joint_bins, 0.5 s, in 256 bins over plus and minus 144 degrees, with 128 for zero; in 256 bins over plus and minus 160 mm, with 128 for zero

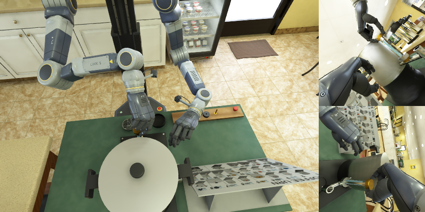R joints -1 63 -70 84 16 -88 24, 544 57 285, 30 -40 -87, 80 60 0, 18, tips 15 24 124, 15 67 125, 7 45 63, -10 43 56, -22 42 51. L joints 70 16 -61 77 107 -49 -107, 566 194 187, 69 -39 -61, -41 48 -78, 35, tips 15 -21 124, 24 -71 126, 7 -72 125, -10 -40 66, -21 -39 60. Torso joints 650. Base. Camera 830 113 807, -59 4 -81, 10 100 -2

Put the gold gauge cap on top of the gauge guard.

128 128 128 128 128 128 129 60 128 122 129 127 134 129 128 127 130 128 127 128 128 128 128 128 128 128 128 128 128 128 95 128 128 128 128 128 128 128 128 128 128 128 128 128 128 128 128 128 128 128
